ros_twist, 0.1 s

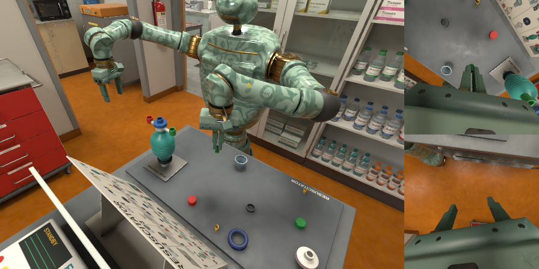R 557 -281 238, 0 0 -100, 95 33 0, 70. L 511 223 210, 0 0 -100, 53 -85 0, 6. Base. Camera 925 489 625, -62 -49 -61, -63 77 2

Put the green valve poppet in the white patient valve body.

right_twist: {linear: {x: 0.000, y: 0.000, z: 0.000}, angular: {x: 0.00, y: 0.00, z: 0.00}}
right_gripper: {position: 0.070}
left_twist: {linear: {x: 0.059, y: -0.200, z: 0.114}, angular: {x: 0.00, y: 0.00, z: 0.00}}
left_gripper: {position: 0.007}
cmd_vel: {linear: {x: 0.000, y: 0.000}, angular: {z: 0.00}}
